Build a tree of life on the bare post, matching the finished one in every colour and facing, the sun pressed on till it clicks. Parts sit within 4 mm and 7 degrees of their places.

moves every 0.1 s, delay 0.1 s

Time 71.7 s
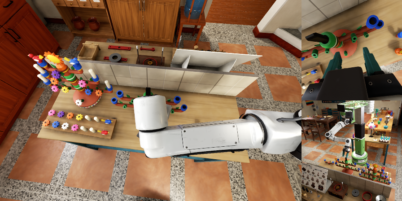C563 R513616301514590541595500468054e585557261 E520563

R554517487494506502500e541498463
R554519491496507501500e536499463
R554521493497507500500e532499463
R553521494498508500500e528499464
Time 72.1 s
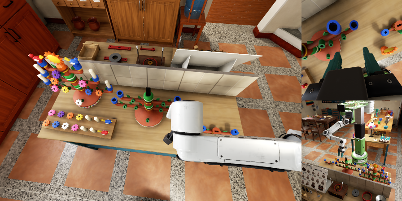C563 R535623296514593534592500460054e603557245 E520563

R553522494499509500500e525499464
R553523495500509500500e522499464
R553523494500508500500e518499465
R552524494500508500500e515500467
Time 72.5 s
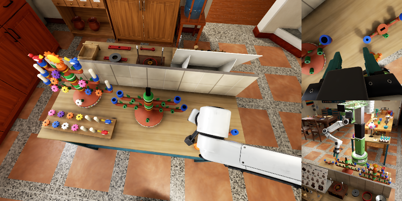C563 R557633293518594530586500449054e613556230 E520563

R551525493500508500500e513501468
R550525492500508500500e510502471
R549524492500508500500e508502473
R543522492500508500500e505503478
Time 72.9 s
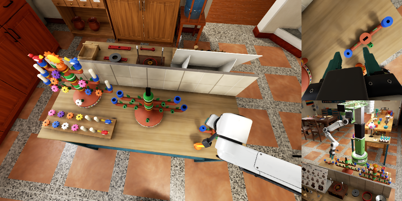C563 R578643291521594528580500439054e619556217 E520563

R531517493499507500500
R518511495499505501500
R507505498
R502501500
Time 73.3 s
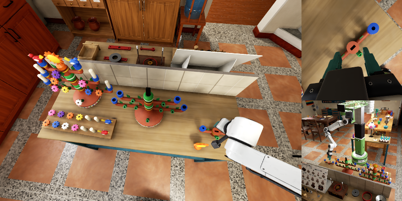C563 R590650288523594525574500433054e620558210 E520563

hold
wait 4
R499499500
hold
hold
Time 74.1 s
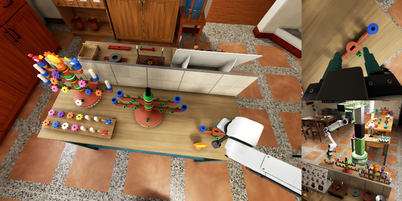C563 R590650288523594525574500433054e620558210 E520563

R500500500
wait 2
R501506501
R502513502
R502519502
R503522502e494510504
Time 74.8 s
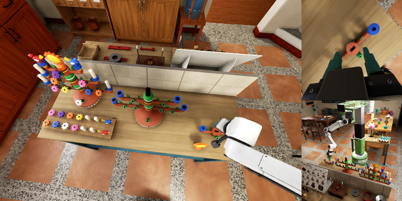C563 R590652289523594525574500433054e619560210 E520563

R503521503e493510505
R502518503e492515499
R501516502e490521493
R502515501e490519494
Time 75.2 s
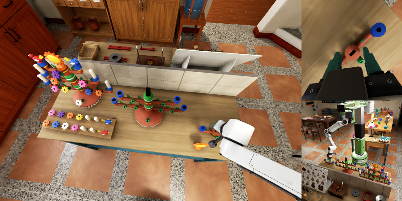C563 R591661290523594525574500433054e616565211 E520563

R502512501
R502509501
R500506501
hold
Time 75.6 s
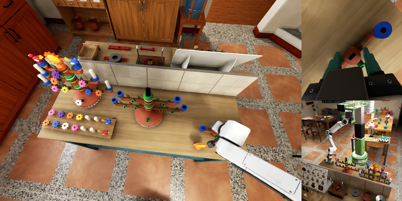C563 R592666290523594525574500433054e613570209 E520563

hold
R500499500500500499477
hold
hold
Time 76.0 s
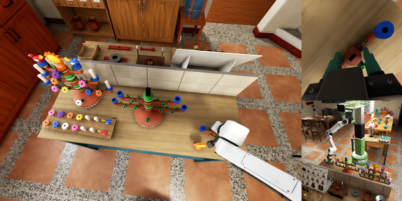C563 R592667291523594525574500433054e613571210 E520563

hold
hold
hold
hold
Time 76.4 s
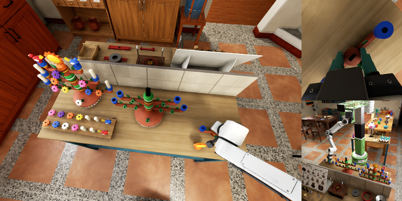C563 R592667291524594525574500433043e613571210 E520563

hold
R500499500
R500494500
R500487500
R499479500
R497472501
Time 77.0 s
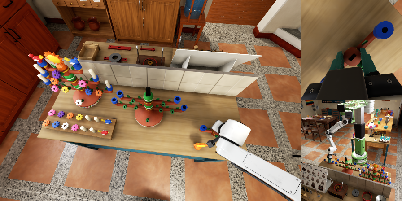C563 R592664291523594525574500433043e614570209 E520563

R491462504e510481505
R484455506499499501500e510478510
R478452508e507480514
R475452509e504483517
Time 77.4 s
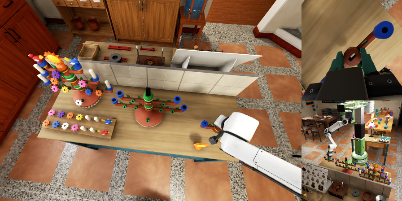C563 R587648292522594525575500433043e618563211 E520563

R471454511e501485522
R469456512e498486525
R468457512e495488528
R467458512e493488530
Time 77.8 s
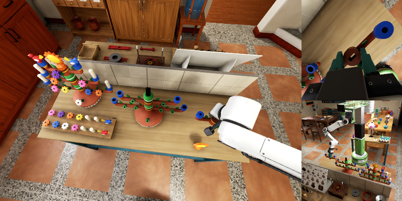C563 R575629297522594525575500433043e618556219 E520563

R464461513e490489533
R463462514e487489535
R461464514e484490536
R460465514e480491537
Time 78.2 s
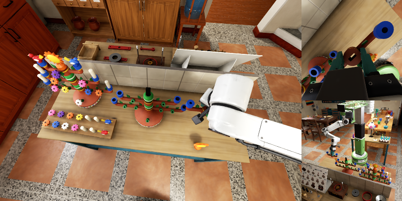C563 R560612302522594525575500433043e614551232 E520563

R458467514e478489538
R458469514e474487539
R456471515e473476541
R455473515e470471541
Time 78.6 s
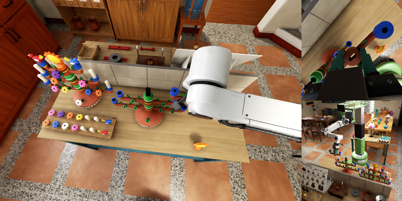C563 R543599308522594525575500433043e605547248 E520563

R453475515e467471539
R452479514e462470537
R450483514e460475533
R449487514e456487529
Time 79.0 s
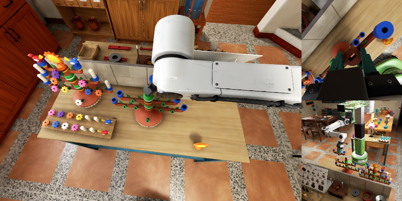C563 R523590314523594525574499433043e591535265 E520563

R450496512e455499524
R453505510501500500500e455504520
R466512507e468508512
R482516503e483509505
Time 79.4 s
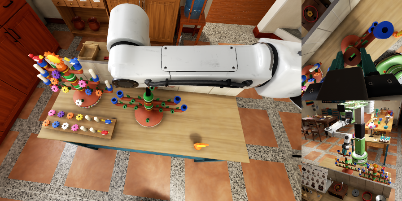C563 R503590319523594525574500433043e573532276 E520563

R495512501
hold
R500500500
hold
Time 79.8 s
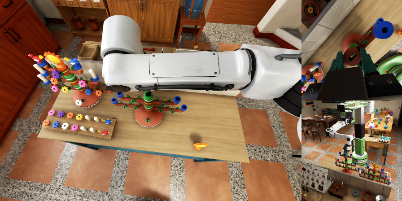C563 R500594320522594525574500433043e568535277 E520563

hold
R500502499500500499500
R500504499501500499500
R500507499501500499500
R500507499
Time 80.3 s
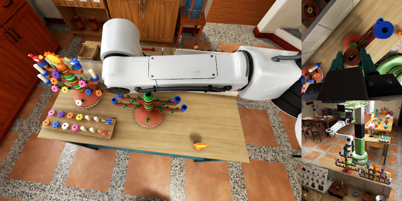C563 R500595320523594526574500433043e568535277 E520563

R500507500
R500505500
R500503500
hold
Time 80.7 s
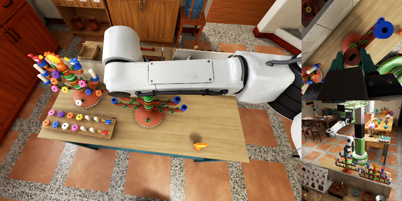C563 R500598320524594526575500433043e567537277 E520563

hold
hold
R500507499
R500516499
R500520500e498508499
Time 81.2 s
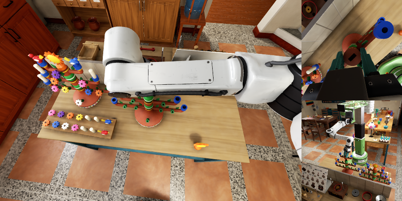C563 R500599320524594526574500433043e567538277 E520563

R500518500
R500513500
R500509499
R500504499
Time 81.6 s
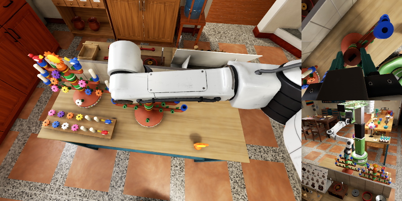C563 R500607320524594526574500433043e567542276 E520563

hold
hold
R500501500500501500511
hold
R500501500500500500500
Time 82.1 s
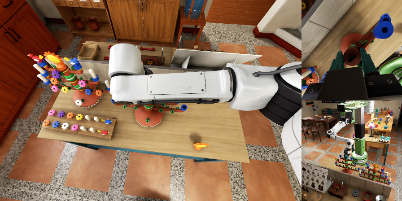C563 R500608320524594526574500433043e566542276 E520563

hold
hold
hold
R499494499
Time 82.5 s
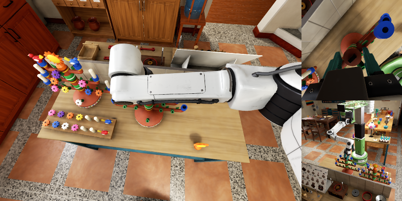C563 R500608320524594526574500433054e566543276 E520563

R498485498
R497477497
R497474496e501485503
R503475491499501501487e507485501
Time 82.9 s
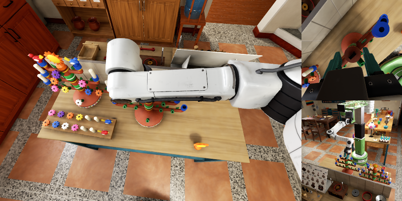C563 R500603319524594526574500433054e567541276 E520563

R512480483497503503500
R523486474494506505500e532497488
R532491466493508507500e543488483
R538498462492511508500e548492477
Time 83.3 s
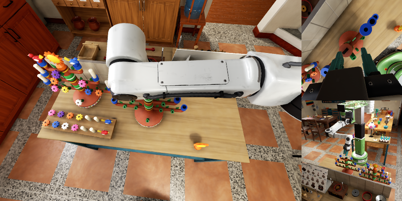C563 R504595313521595521571500430041e574537274 E520563

R540508462492514508500e549506470
R539518465493515508500e544519465
R537526468494516508500e541524461
R536532473496516507500e536526459
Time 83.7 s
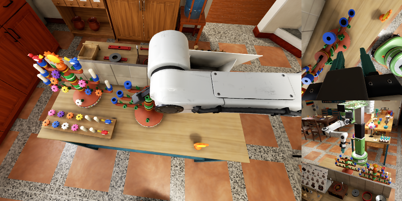C563 R520597298512599509558500418041e593538263 E520563

R534536477497516505500e531527459
R533539479498515504500e525534455
R533540480498515503500e520534454
R533540481499515503500e518528454
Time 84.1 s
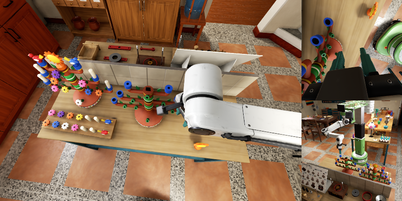C563 R534612287505600502537500407041e607550245 E520563

R533540482499515502500e516522456
R533540482500514501500e513519457
R534540482500513501500e510517458
R534539483500513501500e508515459
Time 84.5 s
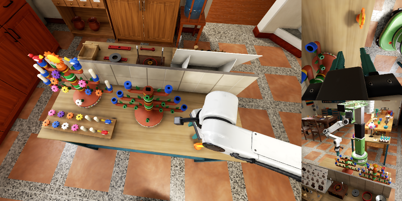C563 R548629280502600500517500401041e613560226 E520563

R533537483500513501500e506512462
R528530485500511500500
R521522489500508500500
R512513494500505500500
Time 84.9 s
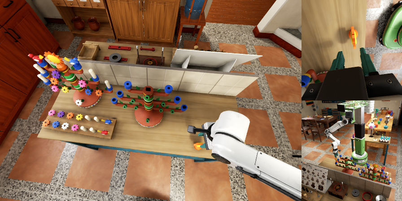C563 R562644273500600500499500400041e616566210 E520563

hold
R500500499
hold
hold
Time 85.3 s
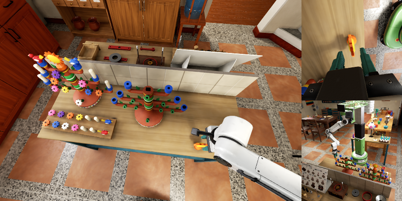C563 R565648271500600500495500400041e616567207 E520563

R500508500
R500516500e492514494
R500523500e487523490
R500525500
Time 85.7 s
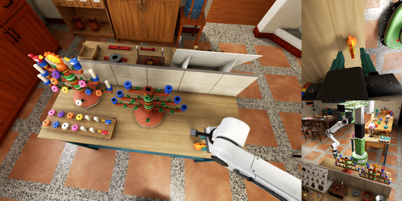C563 R565652271500600500495500400041e615569206 E520563

R500523500
R501519500
R500517500
R500516499
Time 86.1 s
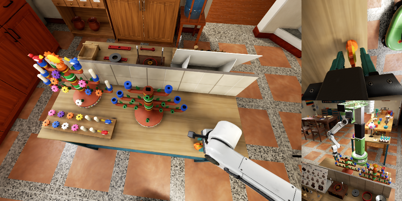C563 R565661271500600500495500400041e611576204 E520563

R499513500
R500509500
R500504500
hold
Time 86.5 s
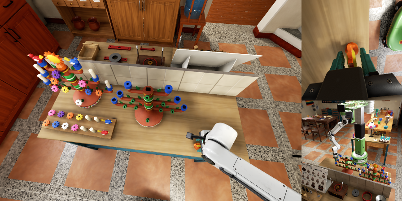C563 R565666271500600500495500400041e609578204 E520563

hold
R500500500500500500469
hold
hold
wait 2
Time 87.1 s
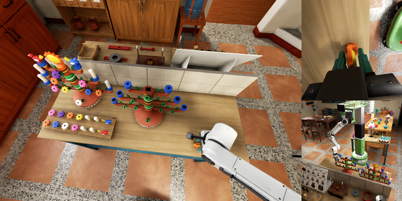C563 R565667271500600500495500400028e608579204 E520563

hold
hold
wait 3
R500496500
R500490500
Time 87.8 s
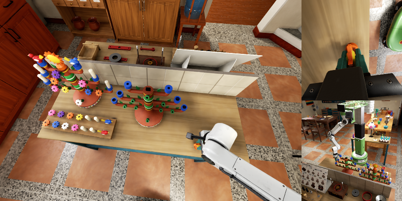C563 R565666271500600500495500400020e608578204 E520563

R500486500500498500500
R499488500500495501500e507491503
R496488502500490501500e507489509
R491484505500485501500e507487514
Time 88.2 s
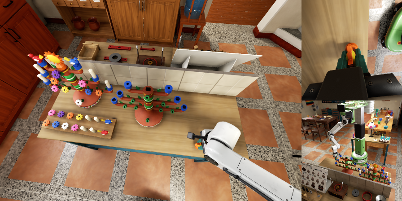C563 R564662271500600500500500400020e610576204 E520563

R487479507500482500500e506485518
R485476508500481500500e506483521
R484473508500481501500e505482523
R483472509500481501500e505481524
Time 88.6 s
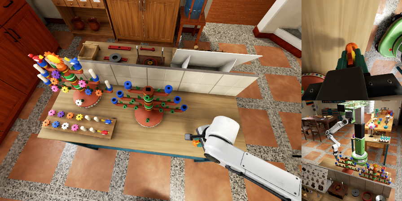C563 R559653274499600500525500403020e613570211 E520563

R482471509499481501500
R481470509499480501500
R482469509500480501500
R482469509500481500500
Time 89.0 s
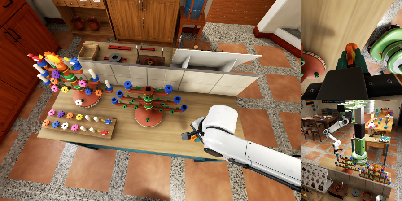C563 R551641278498600499551500414020e614562222 E520563

R482469509499481500500e498478527
R482470509499481500500e497477527
R483470509500480501500e496476525
R483470509500480501500
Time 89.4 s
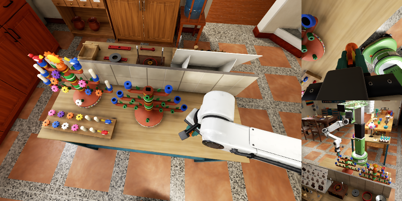C563 R544628282498600498573500432020e613554232 E520563

R483470509500481500500
R483470509499481500500
R484471509499481500500
R484472509500480500500
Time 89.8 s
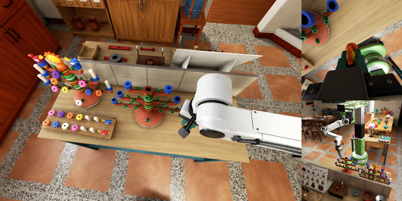C563 R537616286499600497589500455020e611545242 E520563

R484473509500480500500e490477521
R484473509500481500500e489478520
R484474510500481500500e489480518
R485476510500481500500e488481517
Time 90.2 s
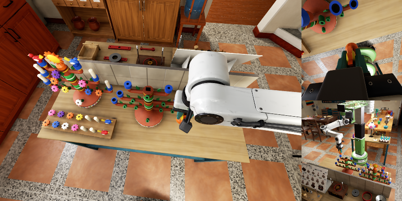C563 R530605289500600497598500482020e607535251 E520563

R485477510500481500500e488481516
R485479510500481500500
R485480511500480500500
R485482511501480500500
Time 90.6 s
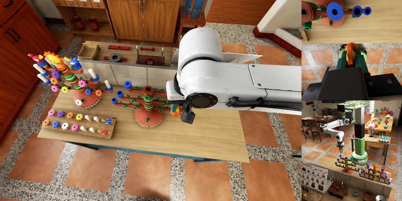C563 R524595294501600497600500510020e601528258 E520563

R486483512501481500500
R486485512501481500500
R485487513500481500500
R485490513500481501500e486491511
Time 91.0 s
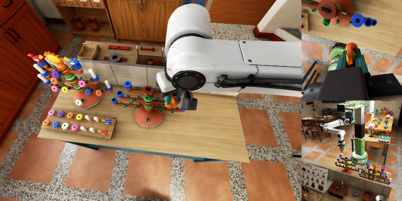C563 R518589299501600498593500537020e596523263 E520563

R485492514501480501500
R485495514501480500500
R485497515501481500500
R485499516501481500500
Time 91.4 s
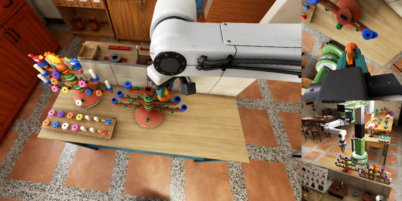C563 R512587305501600499578500562020e589521268 E520563

R485502516501481501500
R485504516500481501500
R486506515500480500500
R487507514501480500500e484502508
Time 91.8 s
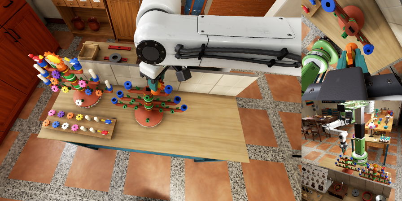C563 R506588312500600499558500581020e583522272 E520563

R488509513501481500500e484502508
R490509512500481500500e487503506
R491508510500481501500e489504505
R494505508500481501500
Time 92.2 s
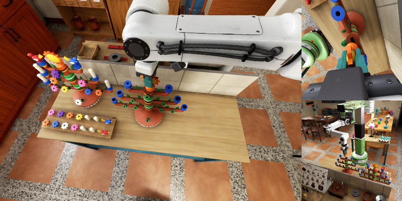C563 R501591317501600500533500594020e576523275 E520563

R496506504500484500500
R498503502500488500500
R499500500501493500500
R500499500
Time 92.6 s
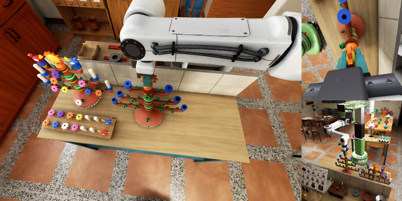C563 R499593319500600500513500599020e573524276 E520563

hold
hold
hold
R500503500499500500500
R500508500
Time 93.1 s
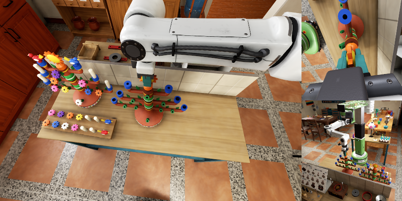C563 R499593319500600501512500599020e574524276 E520563

R500511499
R500510499
R499510499
R499511500
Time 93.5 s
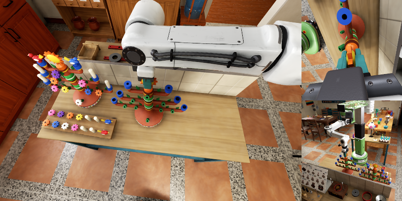C563 R499597319500600500512500599020e573527276 E520563

R500510500
R500513500
R500510500
R500505500e498499501
